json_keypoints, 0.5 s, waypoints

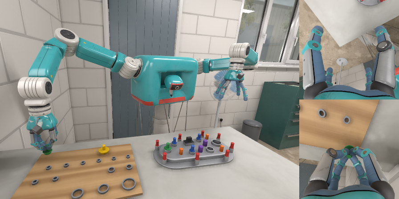R 245 -677 938, 0 0 -100, -72 -69 0, 6, tips 0 -8 122, 8 0 122, 0 11 122, -11 0 123. L 412 122 1092, 0 0 -100, 0 -100 0, 126, tips 0 73 123, 73 0 123, 0 -73 123, -73 0 123. Base. Camera 812 -593 1253, -83 49 -27, 50 86 4
{"right": {"points": [245.0, -676.5, 1058.2, 254.0, -668.0, 938.2, 235.4, -685.9, 938.3], "thumb": [0.0, -8.3, 122.1], "index": [8.3, 0.0, 121.6], "middle": [0.0, 10.9, 122.2], "ring": [-11.0, 0.0, 122.5]}, "left": {"points": [412.2, 121.7, 1212.4, 412.2, 48.6, 1092.4, 412.3, 194.7, 1092.4], "thumb": [0.0, 72.7, 123.1], "index": [72.8, 0.0, 123.1], "middle": [0.0, -72.8, 123.1], "ring": [-72.8, 0.0, 123.1]}, "base": [0.0, 0.0, 0.000]}

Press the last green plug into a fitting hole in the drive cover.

{"right": {"points": [280.8, -604.9, 1114.7, 288.2, -597.8, 994.7, 273.6, -611.4, 994.7], "thumb": [0.0, 10.7, 108.1], "index": [-18.1, 0.0, 101.4], "middle": [0.0, -16.7, 100.7], "ring": [17.6, 0.0, 99.9]}, "left": {"points": [412.2, 122.0, 1212.4, 412.3, 48.9, 1092.4, 412.4, 195.0, 1092.3]}}
